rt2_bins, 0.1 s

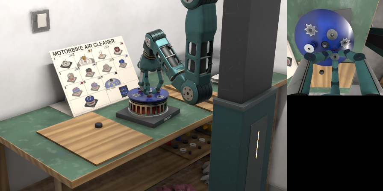R 350 -66 931, 0 0 -100, -86 51 0, 20, tips 0 -18 152, 16 9 152, -16 9 152. Base. Camera -730 1197 1541, 62 -70 -36, -75 -66 0

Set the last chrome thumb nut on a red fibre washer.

0 128 128 127 128 128 126 246 128 128 128 128 128 128 128 128 128 128 128 128
